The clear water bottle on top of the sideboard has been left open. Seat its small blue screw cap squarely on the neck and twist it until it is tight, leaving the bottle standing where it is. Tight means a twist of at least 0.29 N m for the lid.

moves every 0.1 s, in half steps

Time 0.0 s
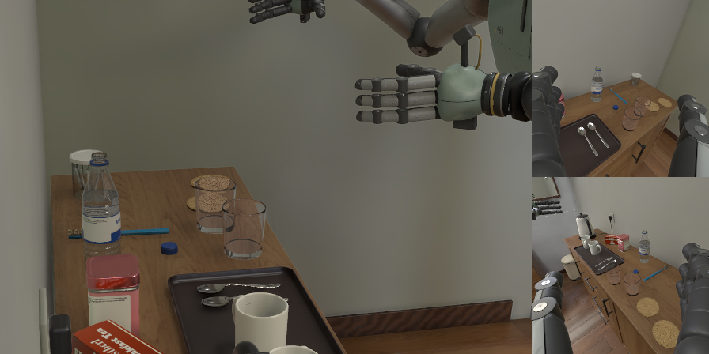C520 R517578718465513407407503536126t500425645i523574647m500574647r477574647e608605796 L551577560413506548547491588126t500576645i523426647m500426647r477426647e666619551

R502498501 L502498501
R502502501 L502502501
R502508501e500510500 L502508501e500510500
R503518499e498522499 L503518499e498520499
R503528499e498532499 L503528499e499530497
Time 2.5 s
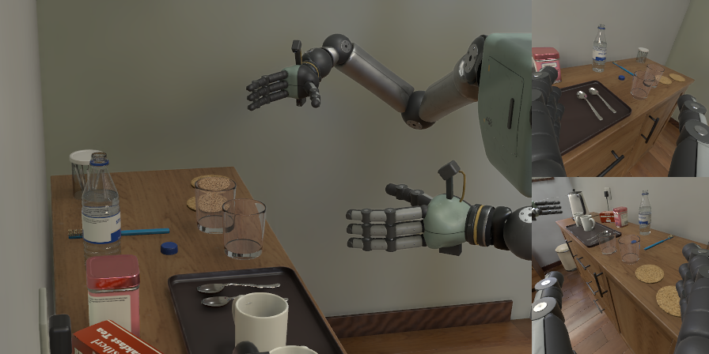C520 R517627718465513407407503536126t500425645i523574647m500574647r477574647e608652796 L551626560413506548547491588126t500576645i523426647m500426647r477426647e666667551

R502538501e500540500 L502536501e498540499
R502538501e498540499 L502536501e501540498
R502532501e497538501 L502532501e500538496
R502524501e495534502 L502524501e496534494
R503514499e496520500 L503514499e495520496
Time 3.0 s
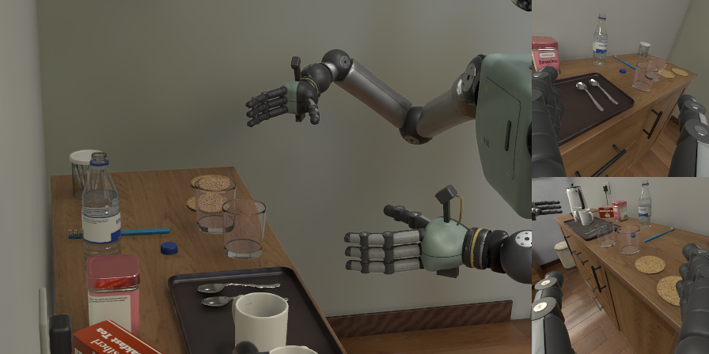C520 R517636718465513407407503536126t500425645i523574647m500574647r477574647e608663796 L551635560413506548547491588126t500576645i523426647m500426647r477426647e666677551

Le498508499
hold
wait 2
R502500501 L502500501i500498499r500498499
Li500490495r500490495
Li500486493r500486493
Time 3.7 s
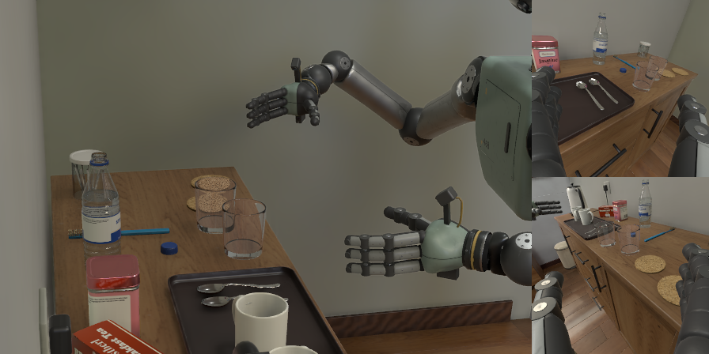C520 R518636718465513407407503536126t500425645i523574647m500574647r477574647e608664796 L551635560413506548547491588126t500576645i523421644m500426647r477421644e666678551

Li500480489r500480489
Li500484491r500484491
Li500487491r500487491
Li500491492r500491492
hold
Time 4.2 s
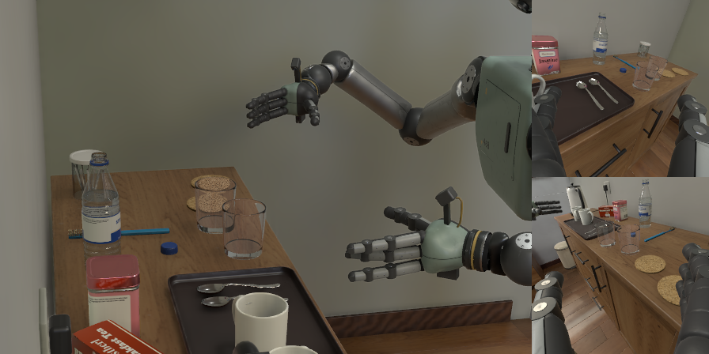C520 R518636718465513407407503536126t500425645i523574647m500574647r477574647e608664796 L551635560413506548547491588126t500576645i523400632m500426647r477400632e666678551

hold
L493500502497498501500t500496500m500504500
L480500501492494503500t500493500m500508500
L460498504485488507500t500490500m500510500
L438500506477482510500t500489500m500510500
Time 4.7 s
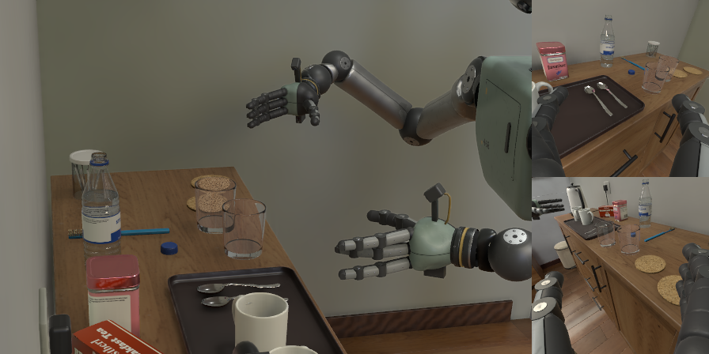C520 R518636718465513407407503536126t500425645i523574647m500574647r477574647e608664796 L544635560409507542542500591115t500568645i523398629m500435647r477398629e664678550

L424500509472478511500t500490500m500510500
L418500512471476508500t500492500m500511500
L418498514472474506500t500494500m500511500
L416498517471474504500t500494500m500511500
L417498522472476500500t500494499m500511500
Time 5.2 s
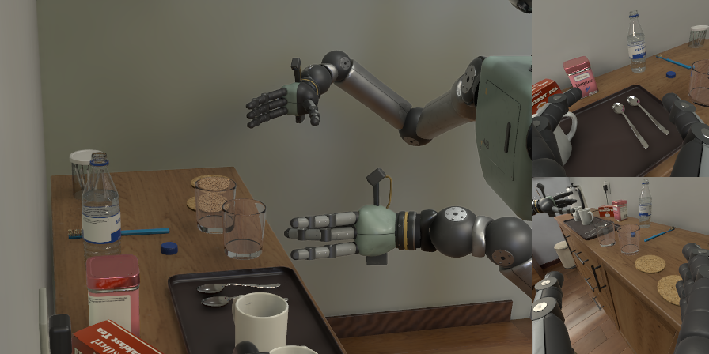C520 R517636718465513407407503536126t500425645i523574647m500574647r477574647e608664796 L521635564402510518520527594089t500557646i523398629m500451647r477398629e650677547

L419498523475478497500t500493499m500511500
L419498527481478495500t500492499m500512500
L420498531484478492500t500492500m500512500
L421496534488478487500t500491500m500510500
L422496537490478486500t500491500m500505500
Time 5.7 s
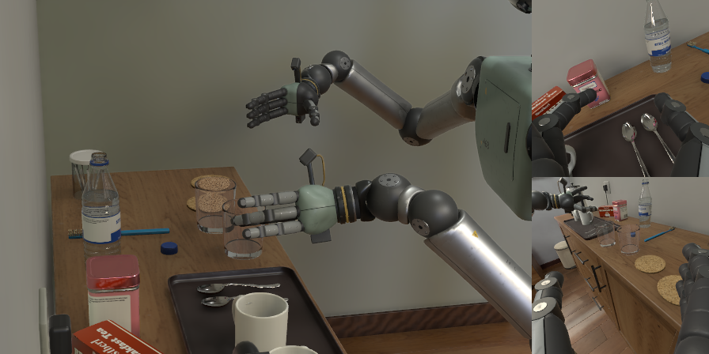C520 R517636718465513407407503536126t500425645i523574647m500574647r477574647e608664796 L498635571402520496504540591063t500547645i523398629m500466647r477398629e625672545

L424498542496478483500t500491500m500504500
L427498547499480480500t500491500
L429498552503480480500t500490500
L432500555509478478500t500496499i500500501m500508498r500500501
L437502558514478475500t500485497i500502502m500524493r500502502
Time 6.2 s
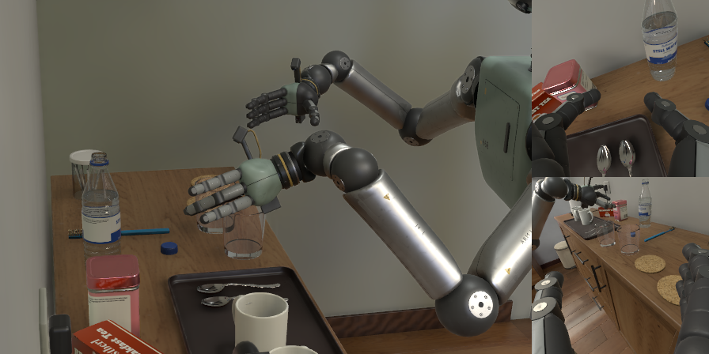C520 R517636718465513407407503536126t500425645i523574647m500574647r477574647e608664796 L478636584410539478494537593046t500536645i523397628m500472646r477397628e591668563

L440504563518476475500t500498500i500500501m500499500r500500501
L447510566523474472500t500497500m500498501
L455516566526472471500t500502501m500486503
L463524569528472470500
L470532568534470468500
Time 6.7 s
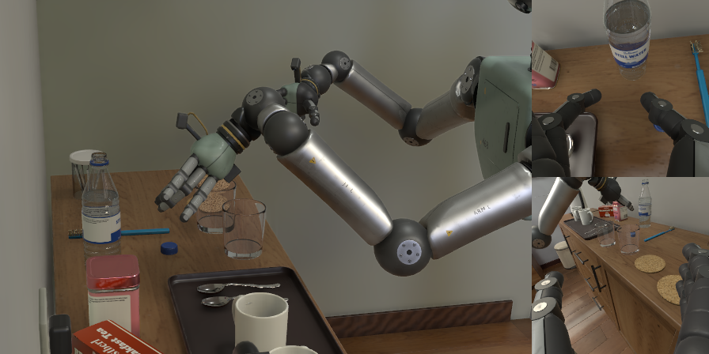C520 R517637718465513407407503536126t500425645i523574647m500574647r477574647e608664796 L465642603432568472478518596044t500532645i523397629m500470646r477397629e569657594

L481542561534466466500m500498500
L491552557536464462500
L502554546533468463500
L509550533529474468500
L510534519519482479500
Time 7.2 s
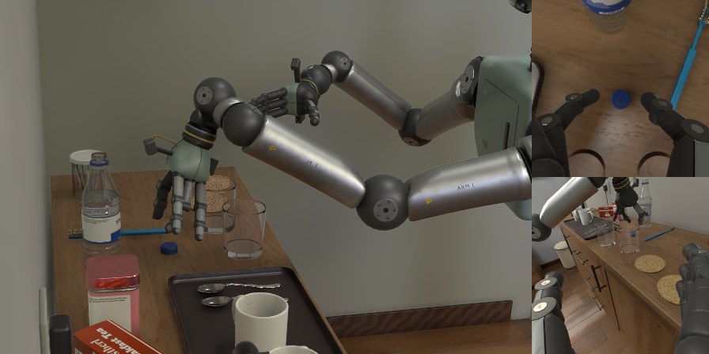C520 R517637718465513407407503536126t500425645i523574647m500574647r477574647e608664796 L464656617465592481454501589045t500532645i523397629m500469646r477397629e562643611

L506516507510490491500
L504504500503496497500
hold
hold
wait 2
R503498499 L503498497
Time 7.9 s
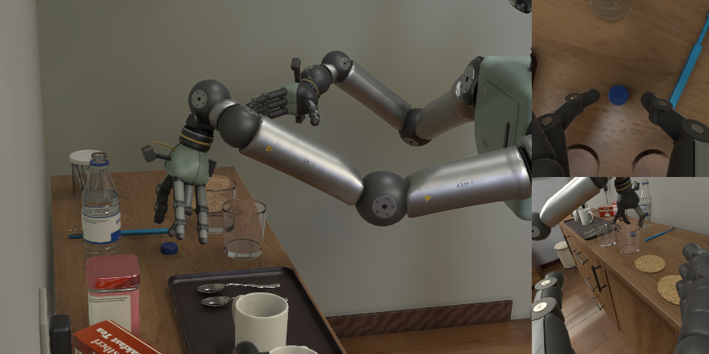C520 R517637718465513407407503536126t500425645i523574647m500574647r477574647e608664796 L465658617468593482452500588045t500532645i523397629m500469646r477397629e562642612

L504496495
hold
hold
L505500498
L505506498
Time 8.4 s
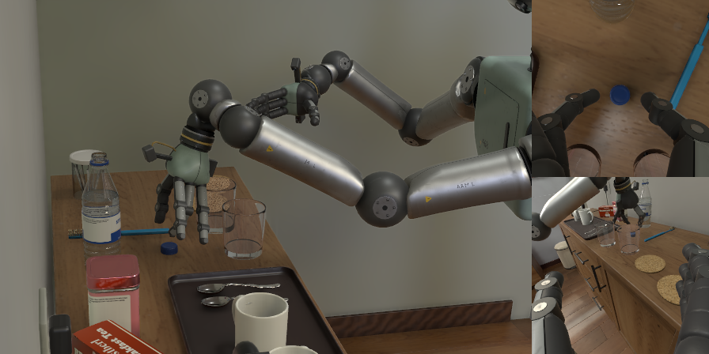C520 R517637718465513407407503536126t500425645i523574647m500574647r477574647e608664796 L465658617468593482452500588045t500532645i523397629m500469646r477397629e562642612

L504514500t500492498i500502502m500513497r500502502
L506526500t500499500i500500499m500501500r500500499
L508536501t500495499i500501500m500507499r500501500
L508536501t500501501i500500499m500496502r500500499
L506530500t500500501m500500501
